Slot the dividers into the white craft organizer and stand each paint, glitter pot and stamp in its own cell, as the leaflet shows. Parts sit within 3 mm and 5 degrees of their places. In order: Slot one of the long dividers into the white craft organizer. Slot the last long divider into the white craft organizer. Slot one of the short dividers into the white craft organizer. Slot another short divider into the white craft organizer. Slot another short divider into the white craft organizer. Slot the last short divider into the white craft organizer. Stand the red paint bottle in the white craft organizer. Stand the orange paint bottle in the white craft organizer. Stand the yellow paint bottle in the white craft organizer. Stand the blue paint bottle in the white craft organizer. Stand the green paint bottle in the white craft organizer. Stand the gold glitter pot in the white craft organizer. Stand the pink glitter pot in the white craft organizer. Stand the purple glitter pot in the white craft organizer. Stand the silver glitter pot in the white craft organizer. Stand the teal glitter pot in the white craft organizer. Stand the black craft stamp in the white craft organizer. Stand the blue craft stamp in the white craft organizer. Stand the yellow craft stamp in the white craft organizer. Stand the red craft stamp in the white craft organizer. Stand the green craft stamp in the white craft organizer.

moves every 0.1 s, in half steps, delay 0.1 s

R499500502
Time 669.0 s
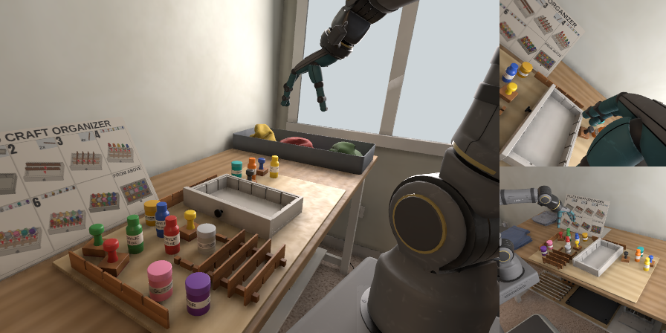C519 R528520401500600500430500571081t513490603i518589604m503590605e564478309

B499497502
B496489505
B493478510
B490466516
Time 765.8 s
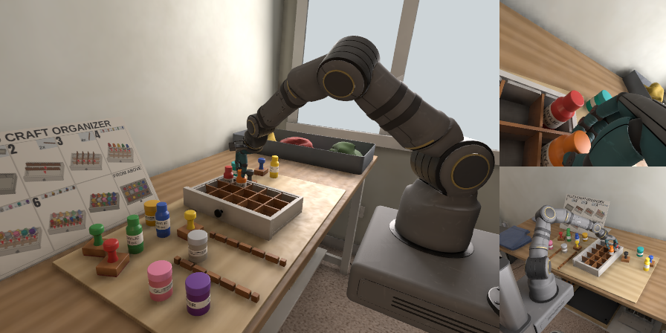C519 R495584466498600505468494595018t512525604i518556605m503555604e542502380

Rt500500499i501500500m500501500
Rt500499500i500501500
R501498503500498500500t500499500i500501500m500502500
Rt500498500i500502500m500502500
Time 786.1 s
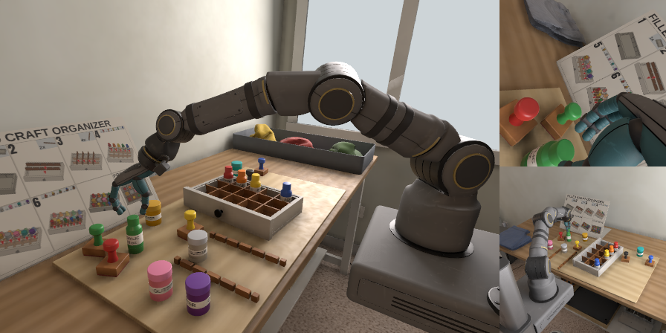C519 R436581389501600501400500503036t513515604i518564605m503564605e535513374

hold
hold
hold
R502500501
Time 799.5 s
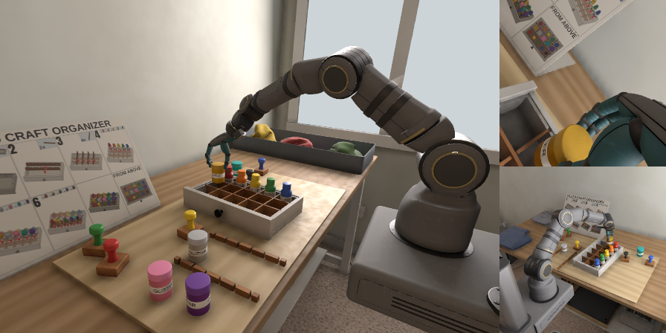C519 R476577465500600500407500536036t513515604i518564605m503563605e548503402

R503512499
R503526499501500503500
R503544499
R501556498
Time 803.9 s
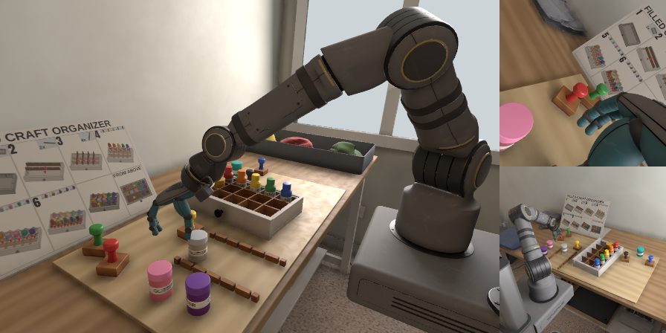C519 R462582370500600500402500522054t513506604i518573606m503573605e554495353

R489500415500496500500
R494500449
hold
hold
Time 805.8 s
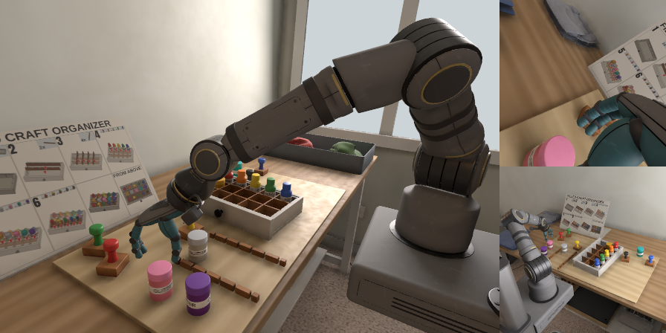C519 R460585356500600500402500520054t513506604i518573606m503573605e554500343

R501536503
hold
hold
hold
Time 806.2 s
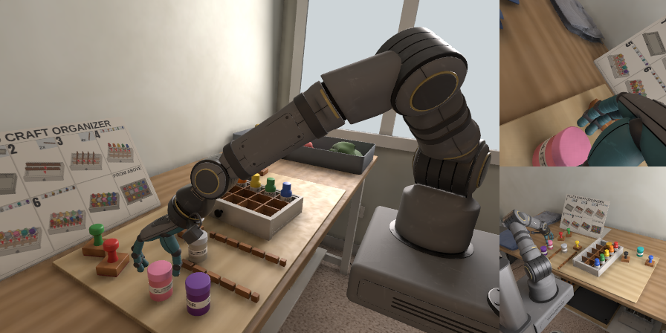C519 R460592356500600500402500520054t513506604i518573606m503573605e552503344

hold
Rt500504500i500498500m500497500
Rt500510500i500493500m500492500
Rt500512500i500489500m500489500
Rt500502500i500499500m500499500
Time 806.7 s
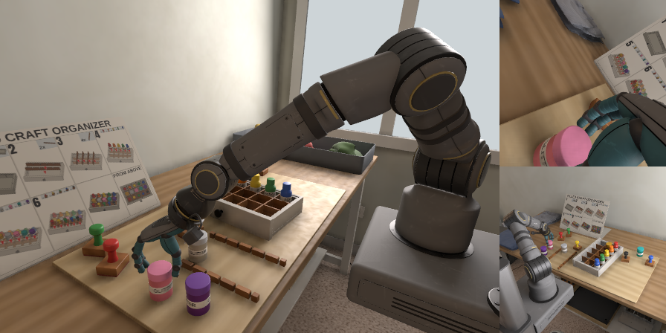C519 R460592356500600500402500520048t513509604i518570606m503569605e552503344

Rt500505499i499499499m500501499
Rt501513498i499495499m500499499
R501494503t501517497i499490499m500496499
R502466505i500490499
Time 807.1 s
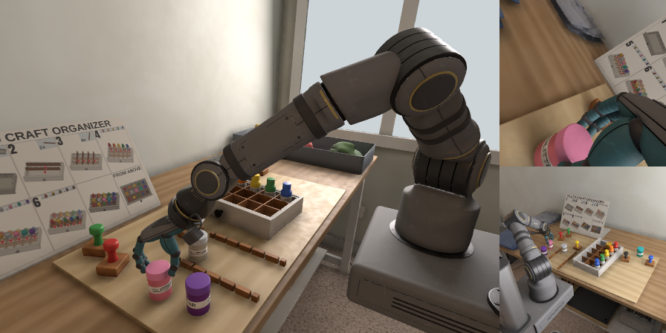C519 R460592356500600500402500520039t513515604i518567605m503566605e552503344

R506432515t501517496i500486498m501492499
R518410542500496500500
R531406574500494500500
R543422605500494500500t501518496
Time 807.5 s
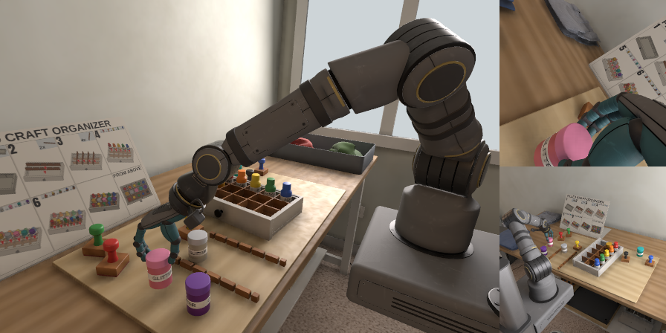C519 R461584358500600500402500519037t513516604i518566605m503565605e555499345

R550442625500494500500
R556462635500492500500e532446592
R558476641500492500500
R559486643500492500500
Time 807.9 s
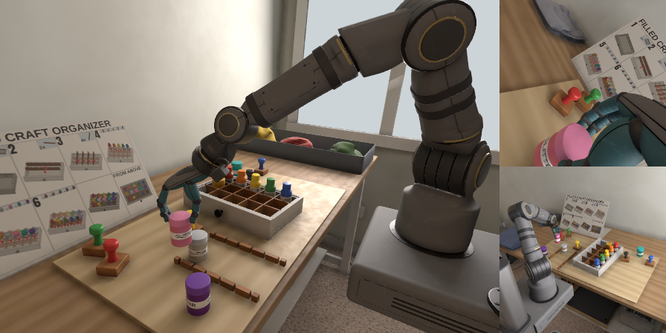C519 R468574376500600500401500516037t513516604i518566605m504565605e561488358

R559494643500494500500
R561498644500492500500
R561502644501492498500
R561504644501492498500
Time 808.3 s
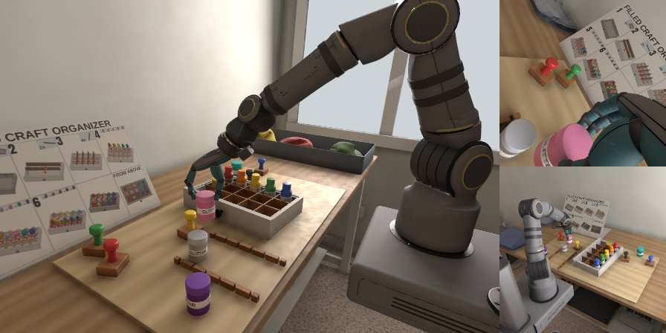C519 R478572398500600500401500512037t513516604i518566605m504565605e565483373

R559506643500492500500
R559508643500494500500e488510551
R559508643500494500500e481516551
R560510642500494500500e478522554
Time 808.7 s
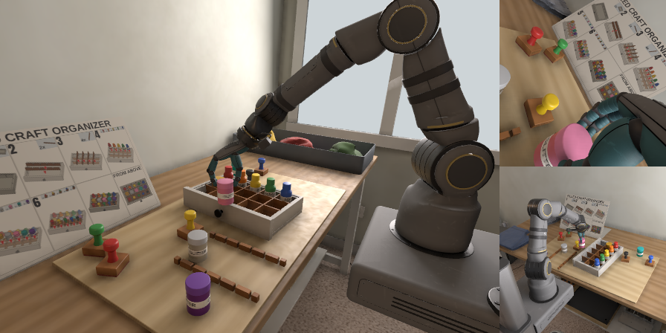C519 R487573421500600500400500508037t513516604i518566605m504565605e565483383

R556512635500492500500e477528558
R547516614e478528554
R537518586502496501500
R522514553
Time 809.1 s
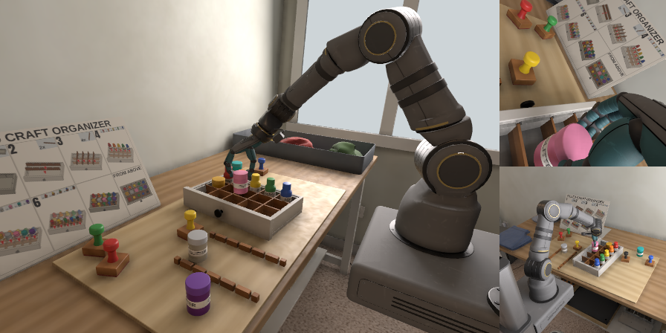C519 R496575443500600500400500504037t513516604i518566605m504565605e562487391

R513508527
Rt503518496
hold
R500500500
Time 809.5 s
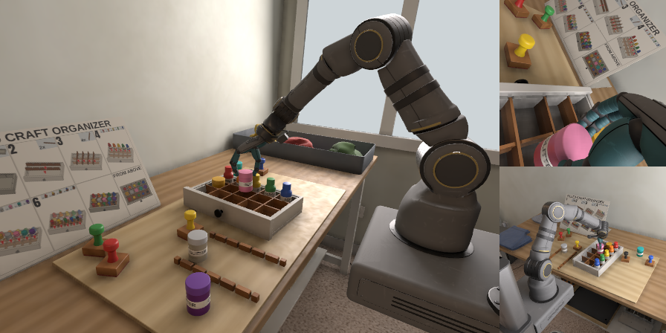C519 R499577449500600500400500503037t513516604i518566605m504565605e560489395

hold
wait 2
R498500499
hold
R499500497500498500500
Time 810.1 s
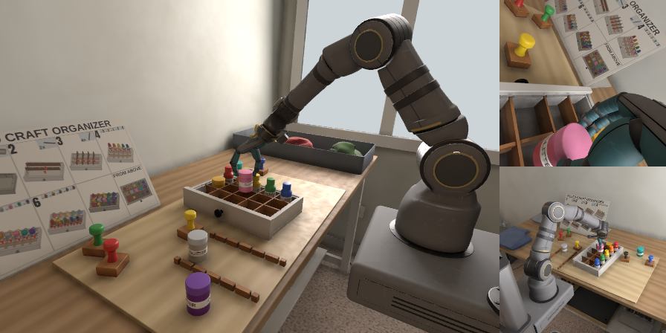C519 R499577449500600501400500503037t514516604i518566605m504564605e560489395

hold
Rt500518496
hold
hold
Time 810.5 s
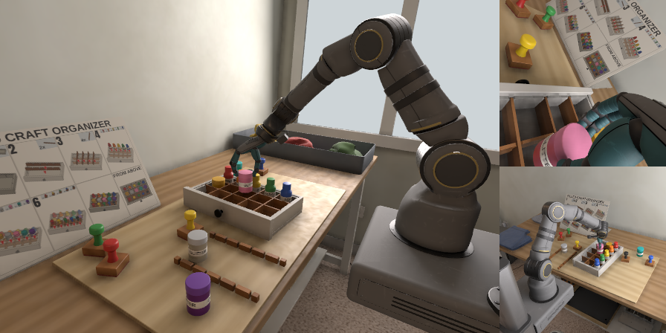C519 R499577449500600501400500502037t514516604i518566605m504564605e560489395

R504508502500500504500
R506522501502500508500
R508540502502500508500
R506554501
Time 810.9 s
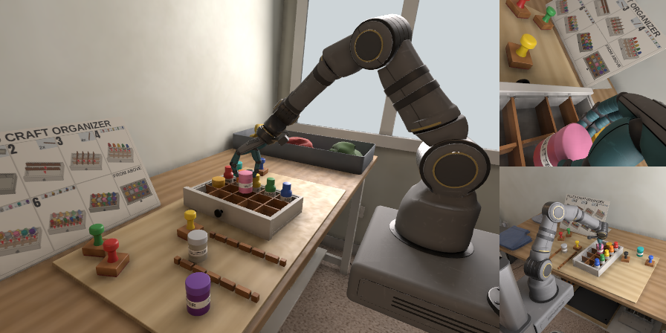C519 R499579449498600501400498502036t513516604i518566605m504564605e560489395

R503556499
R502552501
R500536500
R500522500
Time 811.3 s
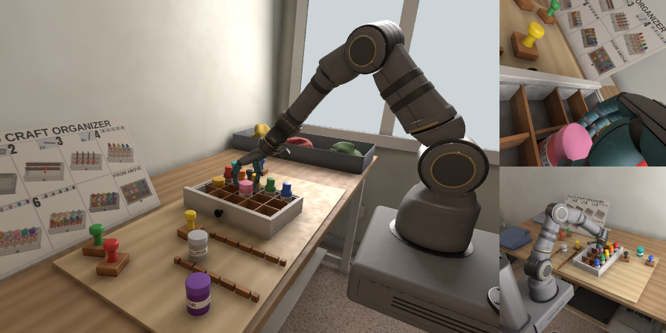C519 R499587449496600502400496502036t513516604i518566605m504564605e559492398

R500510500
hold
hold
hold
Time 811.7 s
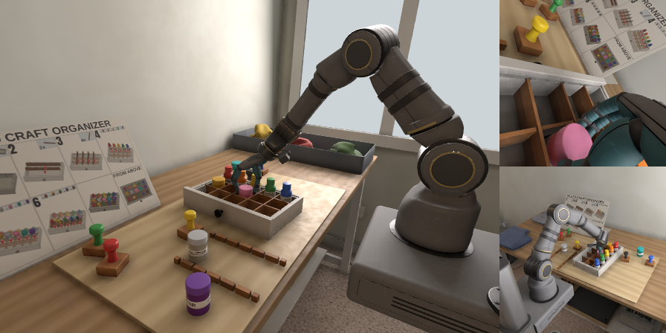C519 R500590449496600502400496502036t513516604i518566605m504564605e558493400

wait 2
Rt500509498i500494499m500497499
Rt500501500i500499500m500499500
R500498500500498500500t500499500i500501500m500501500
Rt500499500i500502500m500502500
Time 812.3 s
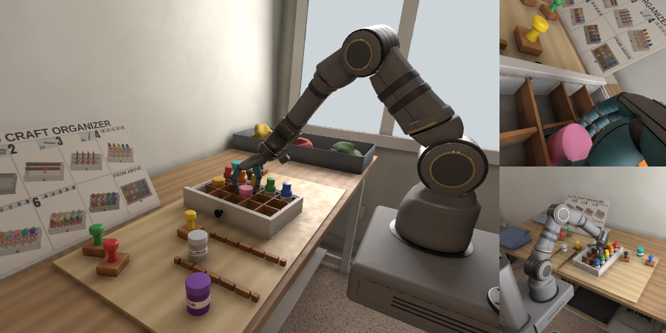C519 R500590449496600502400496502039t513515604i518566605m504565605e558493400

Rt500499500i500502500m500503500
R500496500500498500500t500498500i500503500m500503500
R498476487t500492500i500506500m500506500
R494456469i499504500
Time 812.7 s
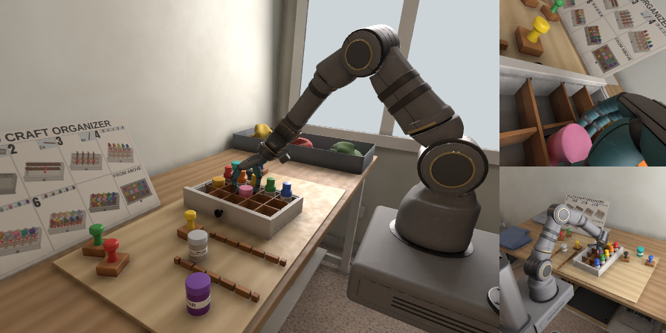C519 R500590449496600502400496501044t513513604i518569606m503568605e558493400

R485452431500490500500
R479462396498478499500
R474476372498468499500
R472486362499464497500
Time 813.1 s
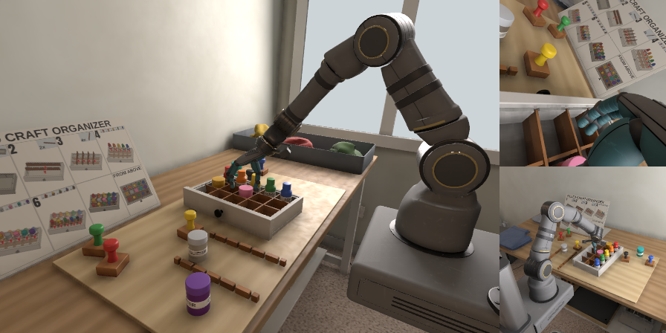C519 R497583437496600502400496494054t513506604i518572605m503573605e561488394

R473492358499464497500
R471494357499464497500
R472498355499462497500
R472500355499462497500e500494462
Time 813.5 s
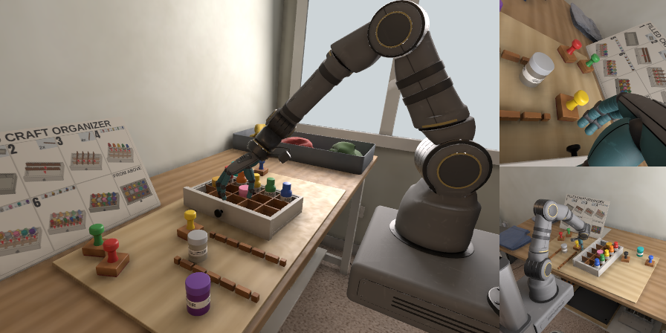C519 R493582415497600501403497475054t513506604i518572605m503573605e564484388

R472500355498462499500e496496461
R472500355498462499500
R472500355498464499500
R471500357499464497500
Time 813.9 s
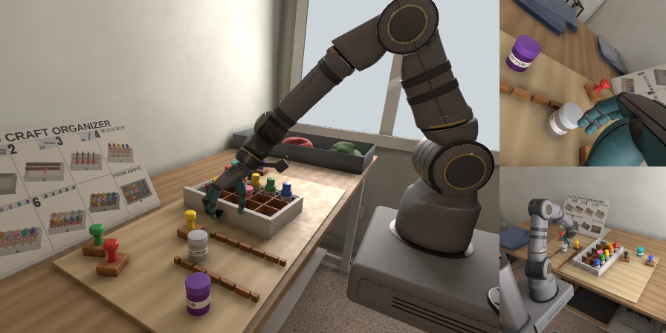C519 R488582391498600500411498455054t513506604i518572605m503573605e564484382

R473502356499464497500
R473502358499462497500
R473500358500462500500
R473500365500464500500
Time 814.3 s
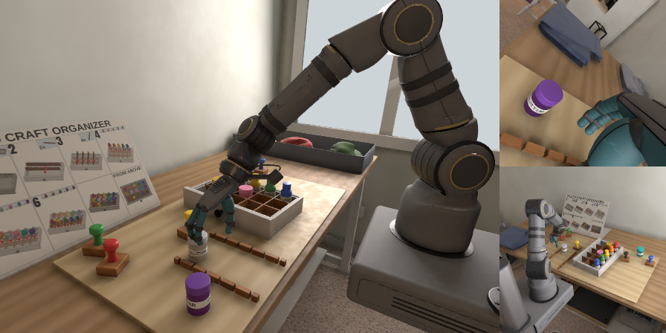C519 R483582368500600500421500438054t513506604i518572605m503573605e562485377

R478500386500470500500
R484500412498478499500
R490498447
R496498473500494500500
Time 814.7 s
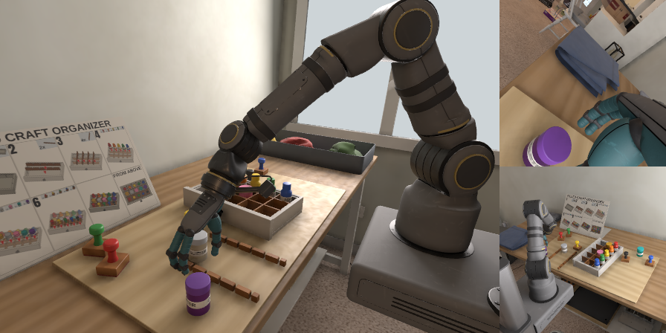C519 R480582350500600500432500426054t513506604i518572605m503573605e557487372

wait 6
R500498504
hold
hold
hold
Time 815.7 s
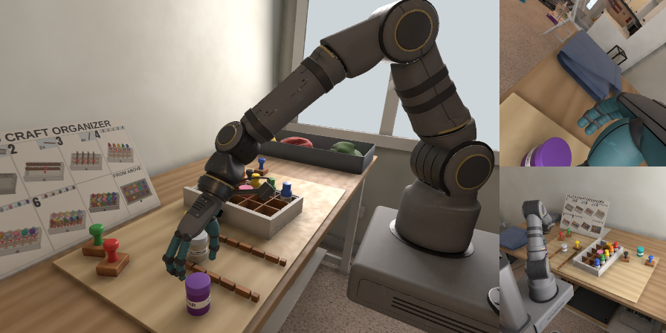C519 R479582348500600500434500425054t513506604i518572605m503573605e557488371

R500524504
R502546505
R502558505e470524502
R500554504
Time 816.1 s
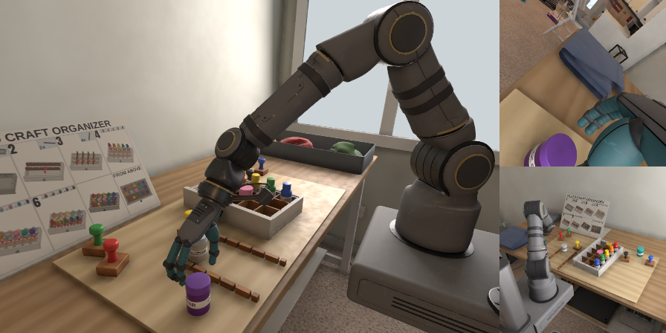C519 R479586349500600500434500425054t513506604i518572605m503573605e555489371

R501536503
hold
R501506503
hold
